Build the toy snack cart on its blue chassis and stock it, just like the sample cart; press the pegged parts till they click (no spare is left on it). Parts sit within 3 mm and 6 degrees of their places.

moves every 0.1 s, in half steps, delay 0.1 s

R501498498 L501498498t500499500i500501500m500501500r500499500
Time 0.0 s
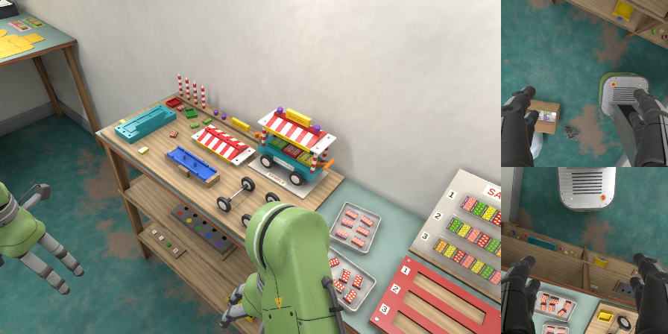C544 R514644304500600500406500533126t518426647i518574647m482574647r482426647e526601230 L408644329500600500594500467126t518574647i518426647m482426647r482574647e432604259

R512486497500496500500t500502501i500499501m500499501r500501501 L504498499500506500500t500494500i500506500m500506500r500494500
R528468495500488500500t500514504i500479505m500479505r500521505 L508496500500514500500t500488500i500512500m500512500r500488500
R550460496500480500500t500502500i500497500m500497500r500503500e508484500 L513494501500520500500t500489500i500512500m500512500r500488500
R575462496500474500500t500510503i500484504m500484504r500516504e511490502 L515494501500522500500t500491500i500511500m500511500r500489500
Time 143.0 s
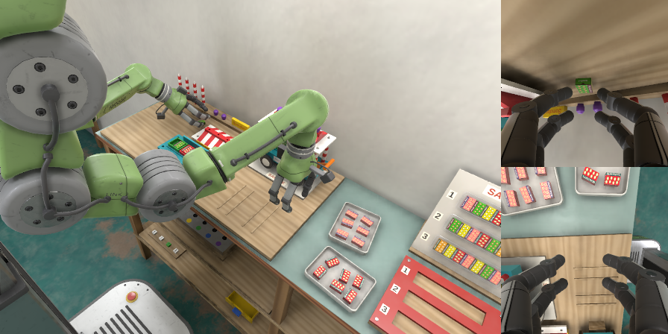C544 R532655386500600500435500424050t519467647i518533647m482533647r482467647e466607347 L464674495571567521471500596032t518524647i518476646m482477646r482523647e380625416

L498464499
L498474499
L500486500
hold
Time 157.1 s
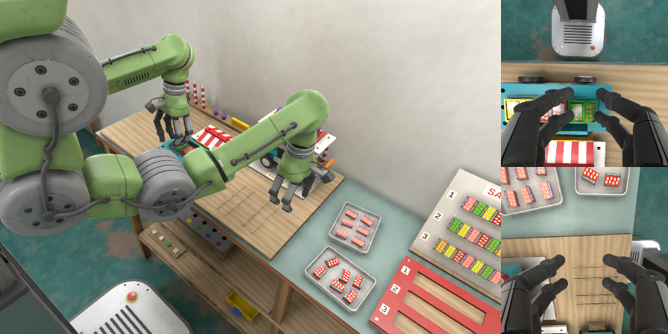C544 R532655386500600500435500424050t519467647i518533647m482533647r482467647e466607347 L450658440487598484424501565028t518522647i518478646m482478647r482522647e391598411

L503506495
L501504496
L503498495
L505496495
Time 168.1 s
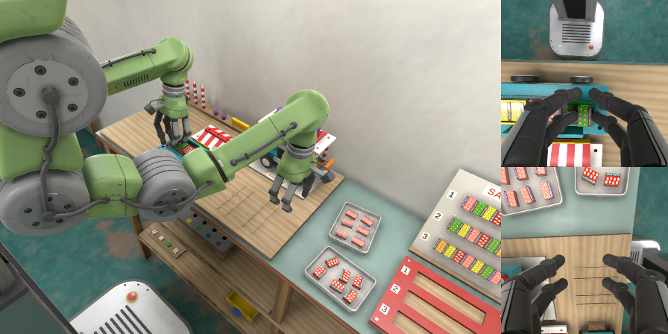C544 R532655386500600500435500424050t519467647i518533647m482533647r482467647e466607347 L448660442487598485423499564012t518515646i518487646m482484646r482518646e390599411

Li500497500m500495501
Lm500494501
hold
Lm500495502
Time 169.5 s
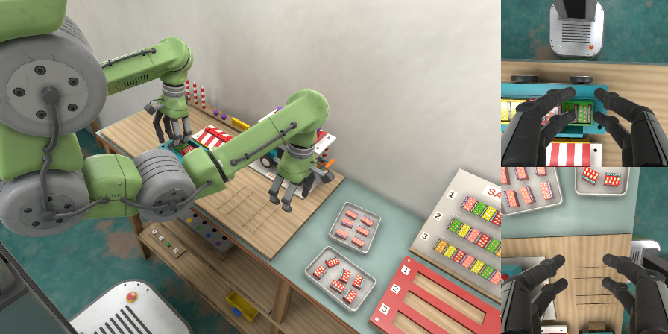C544 R532655386500600500434500425050t519467647i518533647m482533647r482467647e466607347 L448659442487598485423499564024t518520647i518480647m482480647r482520646e390599411

R447492502503540503500t500513500i500488500m500487500r500512500 L504450526505514495500t500499500i500501500m500501500
R429490515505556503500t500513500i500488500m500487500r500513500 L510444557508522492500t500495498i500506498m500509497r500495498
R424488528505564503500t500503499i500497499m500496499r500503499 L516450583510526489500t500498500i500502500m500505499r500498500
R430490543503568505500t500506498i500491498m500491497r500509497 L519462596510528489500t500497499i500505499m500507498r500495499
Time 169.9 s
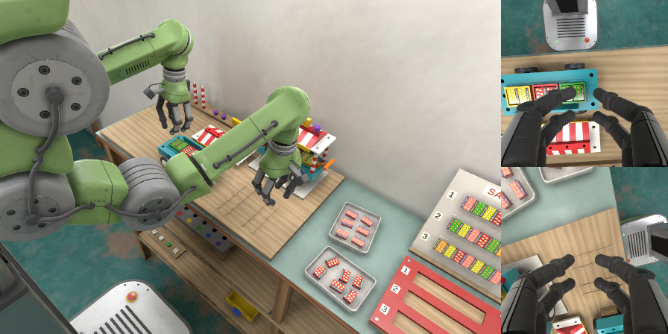C544 R520653388500600503413502451023t519481647i518521647m482520647r482480647e460609344 L450650451490599490432500573019t518517646i518483646m482481647r482518646e392596413

R438490558504568507500t500502500i500497500m500497500r500503500 L520470602511530487500t500501501i500499501m500499500r500501501
R446492566504568509500t500503499i500497499m500496499r500504499 L523476604511530485500m500499500
R451492569504568509500t500506499i500493498m500492498r500508498 L523478604511530485500r500501501
R455492570504568509500t500500501i500499501m500500501r500500501 L520482602509530486500
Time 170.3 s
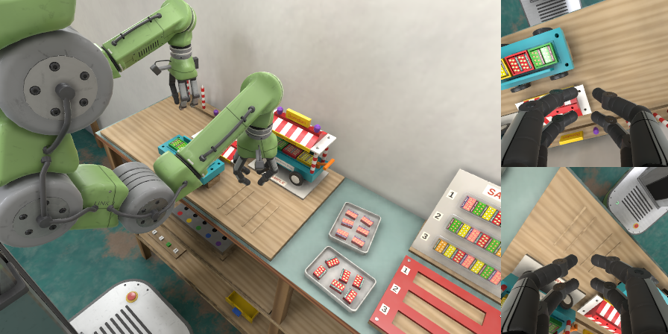C544 R507652402498600507400498500016t519484646i518517645m482515646r482484646e456612345 L456644473498600498449501586019t518518647i518483646m482483646r482518646e399595423

R462492573504568509500t500502499i500497499m500497499r500503499 L520484602509530486500i500499500
R467492576504568509500t500497501i500503502m500504502r500496502 L521486604508530484500
R471494579505568511500i500502501 L521488604508530482500
R476496580503568512500 L520492602506528482500
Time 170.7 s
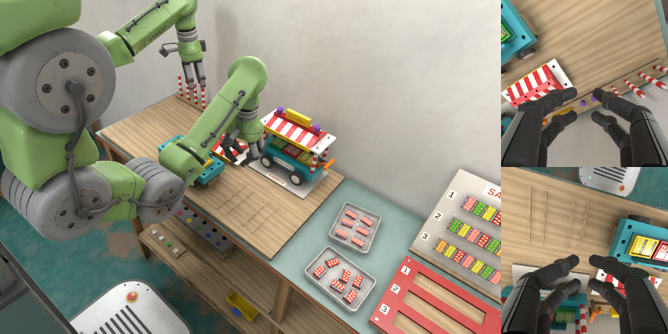C544 R500650418496599511413491549013t519485646i518515646m482513646r482486646e459616352 L461640496509600501471501596020t518518647i518482647m482482646r482518647e405594436

R480494579503568512500 L518496594506526484500
R484494580503568512500 L514502575505522486500
R488496579503568514500 L510506551504516491500
R492498580503566514500 L504504524
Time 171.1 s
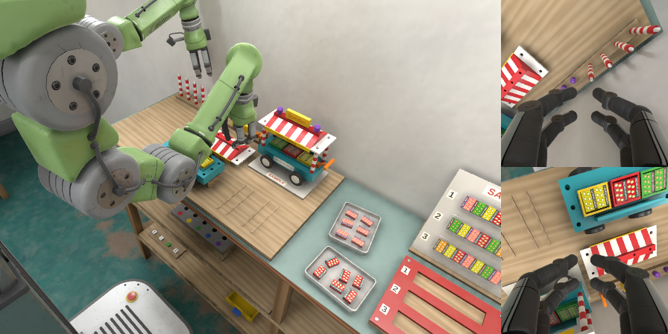C544 R496650437495599515449484585016t519484646i518516646m482515647r482484647e463617364 L466640515519598501489502599020t518518647i518482647m482482646r482518647e409589450

R499500581503566514500
R507500581503568514500
R515502579502568516500
R523506579502568516500
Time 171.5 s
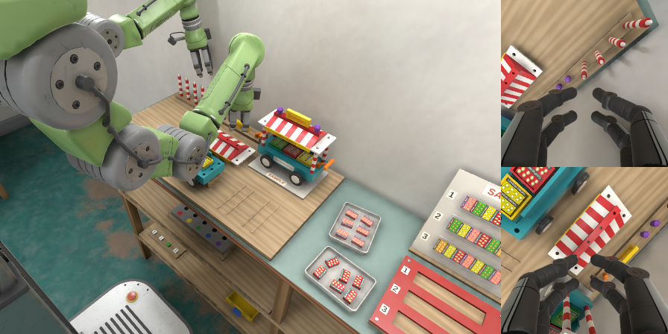C544 R497650455493598519498481598016t519484646i518516646m482515647r482484647e467614376 L466641517520598501490501600020t518518647i518482647m482482646r482518647e409588453

R534510574502566516500
R546514563502562516500
R553514549504558516500
R551512531503548512500
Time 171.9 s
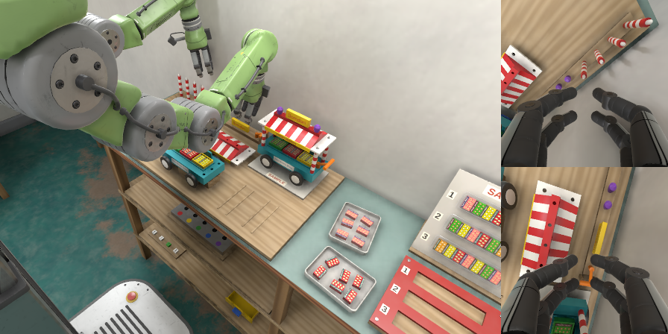C544 R505653471490597523546484587016t519484646i518516646m482515647r482484647e474605388 L466641517520598502490500600020t518518647i518482647m482482646r482518647e409588453

R540510513502536508500
R523506501503518503500e511488504 Le503508505
R507502496502506501500e506490501
hold
